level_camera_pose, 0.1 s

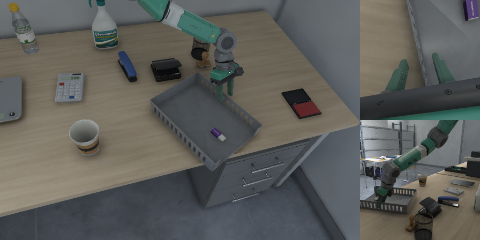R 253 791 724, 21 93 -31, -75 -6 -66, 46. Camera 849, 7 80 60, 100 -9 0
R563698431521593469425494434046

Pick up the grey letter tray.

R565704429521593469425495434046
